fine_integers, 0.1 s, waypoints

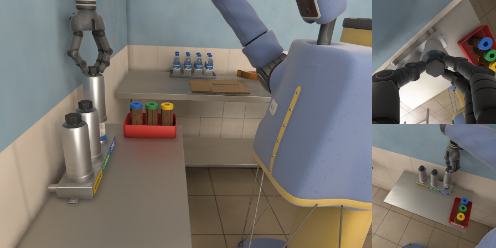R 774 -152 317, 0 0 -100, -72 -69 1, 29, tips 0 -25 175, 15 26 177, -15 26 178. Base. Camera 583 807 511, -13 -91 -39, -99 12 5
77351,-15241,31677,28833,-12335,-27,2913,0,-2549,17536,1517,2578,17742,-1517,2650,17776,0,0,0

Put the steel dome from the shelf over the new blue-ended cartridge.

77138,-15090,24986,28781,-12523,-69,1504,0,77,16381,1517,395,16955,-1517,367,16979,4,2,5
